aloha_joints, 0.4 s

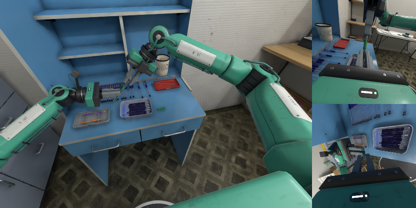R joints 85 33 -70 96 -74 73 62, 603 -18 189, -1 64 -77, -1 -77 -64, 15. L joints 55 41 -55 99 -48 46 -65, 601 38 140, 2 -99 -11, -100 -2 0, 8. Torso joints 453. Base. Camera 135 -19 497, 69 -17 -70, -24 -97 0
[0.954, 0.708, -0.958, 1.724, -0.831, 0.799, -1.132, 0.07, 1.481, 0.575, -1.215, 1.675, -1.294, 1.268, 1.089, 0.14, 0.453, 0.000, 0.000, 0.000]

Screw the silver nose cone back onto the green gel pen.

[0.954, 0.707, -0.957, 1.724, -0.831, 0.799, -1.132, 0.00, 1.433, 0.556, -1.145, 1.675, -1.340, 1.318, 0.234, 0.14, 0.453, 0.000, 0.000, 0.000]
